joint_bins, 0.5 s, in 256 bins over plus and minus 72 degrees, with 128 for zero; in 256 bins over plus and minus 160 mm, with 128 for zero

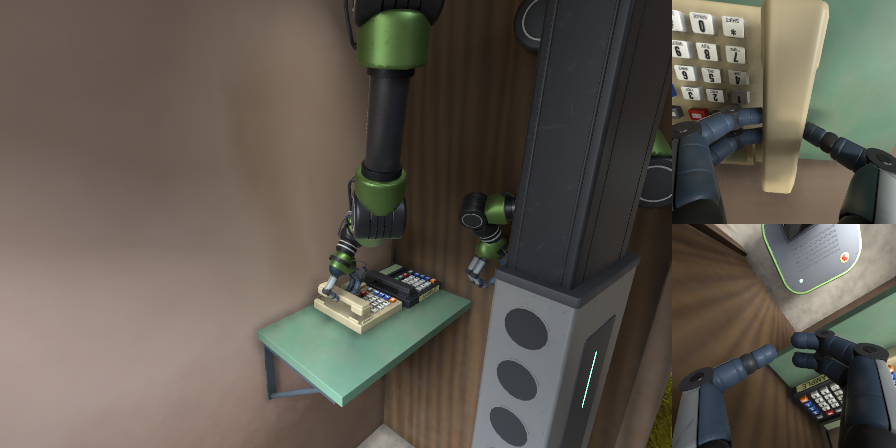R joints -18 -42 119 -31 -103 -50, 153 -255 928, 0 0 -100, 36 93 0, 14, tips 0 -16 130, 12 15 130, -12 15 131. L joints -34 10 66 -30 -103 -48, 426 50 863, 0 0 -100, -13 99 0, 32, tips 0 24 128, 12 -25 130, -12 -25 130. Torso joints 826. Base. Camera -318 615 1392, 77 -56 -30, -59 -81 0

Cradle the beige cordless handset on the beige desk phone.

128 128 128 128 128 128 29 128 128 128 128 128 128 128 128 128 128 129 122 128 132 129 35 128 128 128 128 128 128 128 128 128 128 128 128 128
